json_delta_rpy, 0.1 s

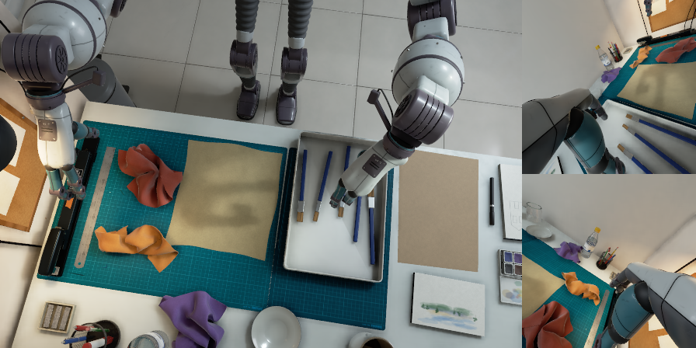R 707 -339 225, 0 0 -100, 100 0 0, 119, tips 21 -14 152, 30 130 154, 6 130 155. L 657 261 154, 1 0 -100, -84 54 0, 61, tips 22 -2 153, 22 -113 155, 8 -54 93. Base. Camera 924 78 1038, -29 -3 -96, -14 99 1

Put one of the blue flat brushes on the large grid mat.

{"left": {"position": {"x": -1.9, "y": 0.5, "z": -3.9}, "rotation": {"roll": 0.1, "pitch": 0.2, "yaw": -2.5}, "grip": 0.47, "thumb": {"thumb_x": 0.4, "thumb_y": -2.5, "thumb_z": 0.0}, "index": {"index_x": 0.3, "index_y": 2.0, "index_z": 0.0}}}
